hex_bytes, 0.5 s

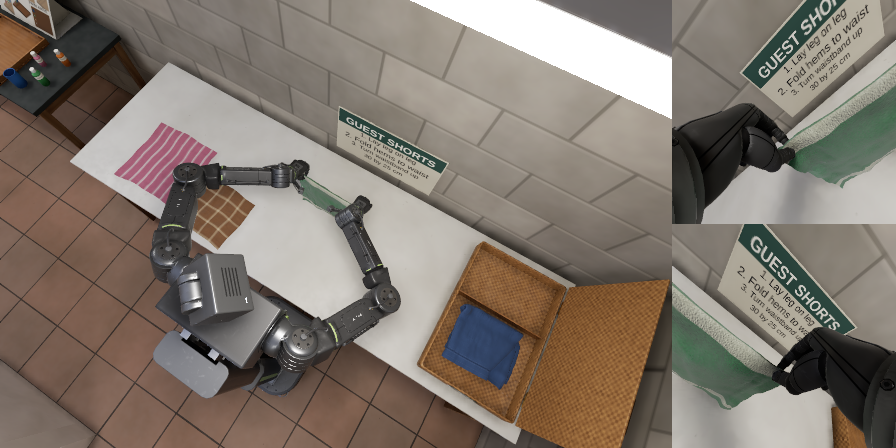R 122 1305 538, 5 100 7, 54 -9 84, 0, tips 14 35 103, 14 48 104, 6 38 52, -8 36 47, -18 35 43. L -91 1304 674, 5 100 8, -53 9 -84, 0, tips 13 -34 103, 14 -47 104, 6 -38 53, -8 -36 47, -18 -35 43. Base. Camera 1583, 3 94 34, 100 -3 0

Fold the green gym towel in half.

8027748D67EE804800FFF8008008008008008008008008008008008008008008007FE88B8D88158107FEFFF800800800800800800800800800800800800800800800800800800
